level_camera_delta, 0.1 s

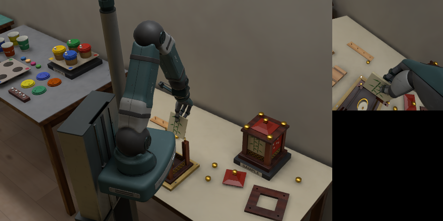R -16 1120 1473, -35 92 -16, 66 36 66, 2, tips 16 36 125, 25 53 126, 7 54 125. Base. Camera 1361, -4 59 81, 100 7 0

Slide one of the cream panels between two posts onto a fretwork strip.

R500501501499500500498t500507498i499497499m499497499 B500500500
